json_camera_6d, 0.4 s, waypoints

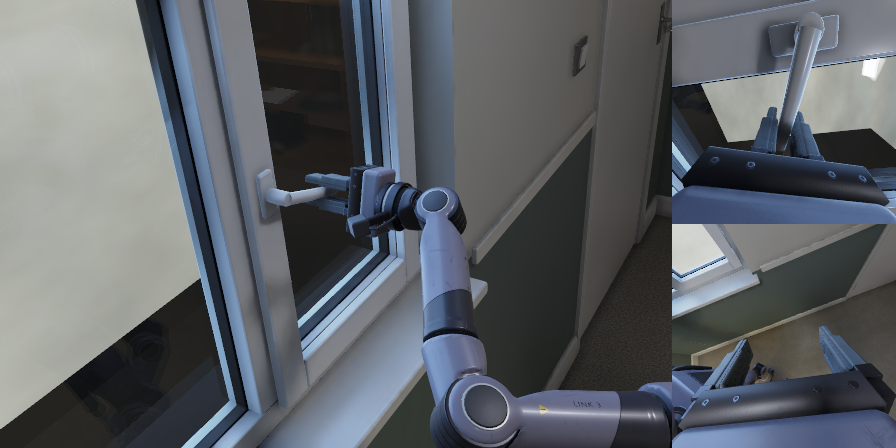R 799 -171 1062, -45 44 78, 70 -38 61, 94. L -30 -53 1097, -83 -19 52, 7 -96 -25, 22. Camera 1843, -10 -86 -51
{"right": {"position": [0.799, -0.171, 1.062], "rotation": [-0.562, -0.815, 0.140, 0.697, -0.376, 0.610], "gripper": 0.094}, "left": {"position": [-0.030, -0.053, 1.097], "rotation": [-0.549, 0.176, -0.817, 0.068, -0.965, -0.253], "gripper": 0.022}}

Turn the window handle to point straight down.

{"right": {"position": [0.803, -0.170, 1.064], "rotation": [-0.560, -0.816, 0.141, 0.698, -0.373, 0.612], "gripper": 0.094}, "left": {"position": [-0.047, -0.026, 1.108], "rotation": [-0.520, -0.031, -0.853, 0.176, -0.982, -0.072], "gripper": 0.000}}
